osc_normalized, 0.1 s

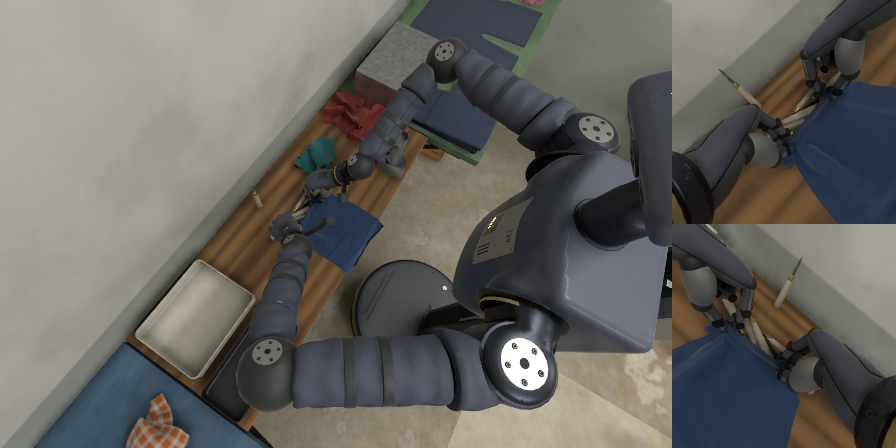R 540 -14 19, -2 17 -98, 97 24 3, 0, tips 17 44 122, 23 56 125, 5 54 124, -10 43 56, -22 42 51. L 539 105 18, -5 -17 -98, -92 39 -2, 0, tips 17 -44 123, 24 -56 126, 6 -52 124, -10 -43 56, -22 -42 51. Base. Camera 311 347 876, 14 -35 -92, -85 -52 7

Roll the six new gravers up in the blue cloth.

[0.000, 0.000, 0.000, 0.000, 0.000, 0.000, 1.00, 0.000, 0.000, 0.000, 0.000, 0.000, 0.000, 0.000, 0.000, 0.000, 0.000, 0.000, 0.000, 0.000, 0.000, 0.000, 0.000, 0.000, 0.000, 0.000, 0.000, 0.000, 1.00, 0.000, 0.000, 0.000, 0.000, 0.000, 0.000, 0.000, 0.000, 0.000, 0.000, 0.000, 0.000, 0.000, 0.000, 0.000, 0.000, 0.000, 0.000]
